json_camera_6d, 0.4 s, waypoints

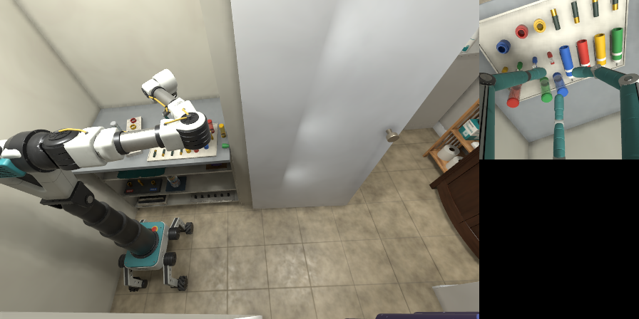R -327 -212 1171, -5 41 91, -71 -66 26, 44, tips 0 -28 199, 25 14 199, -25 14 200. Base. Camera 998, -9 -58 -81
{"arm": {"position": [-0.327, -0.212, 1.171], "rotation": [-0.703, 0.632, -0.326, -0.709, -0.656, 0.259], "gripper": 0.044, "thumb": [0.000, -0.028, 0.199], "index": [0.025, 0.014, 0.199], "middle": [-0.025, 0.014, 0.200]}, "base": [0.000, 0.000, 0.000]}

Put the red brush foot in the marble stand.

{"arm": {"position": [-0.287, -0.143, 1.198], "rotation": [-0.370, 0.794, -0.483, -0.928, -0.292, 0.231], "gripper": 0.044, "thumb": [0.000, -0.028, 0.200], "index": [0.025, 0.014, 0.199], "middle": [-0.025, 0.014, 0.200]}, "base": [0.000, 0.000, 0.000]}
